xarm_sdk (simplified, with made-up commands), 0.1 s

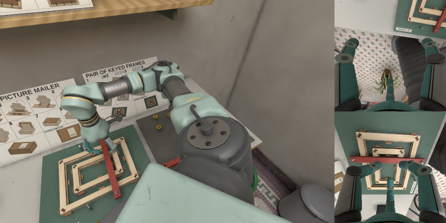R 416 -283 163, -5 -1 -100, -42 91 1, 46, tips 0 -31 147, 27 15 147, -27 16 147. L 445 86 345, 0 0 -100, 0 -100 0, 142, tips 0 82 147, 71 -41 147, -71 -41 147. Base. Head -65 44. Camera 62 -75 686, 29 -65 -70, -91 -42 0
right.set_servo_cartesian([416.1, -282.9, 163.1, 179.5, -3.1, -155.0])
right.set_gripper_position(274)
right.move_thumb(0.0, -30.6, 146.6)
right.move_index(27.1, 15.3, 146.9)
right.move_middle(-26.7, 15.8, 146.9)
left.set_servo_cartesian([444.7, 86.1, 344.5, -180.0, 0.1, 0.1])
left.set_gripper_position(850)
left.move_thumb(0.0, 82.0, 146.6)
left.move_index(71.1, -41.0, 146.5)
left.move_middle(-71.1, -41.0, 146.5)
base.move(0.0, 0.0, 0.0)
head.move(-65.4, 44.2)

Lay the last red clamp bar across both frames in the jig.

right.set_servo_cartesian([369.9, -314.1, 153.7, 179.0, -2.1, -142.0])
right.move_thumb(0.0, -31.4, 146.7)
right.move_index(27.2, 15.3, 146.8)
right.move_middle(-26.5, 15.8, 146.9)
left.set_servo_cartesian([444.0, 85.3, 345.4, -180.0, 0.2, 0.0])
base.move(0.1, -0.1, 0.0)
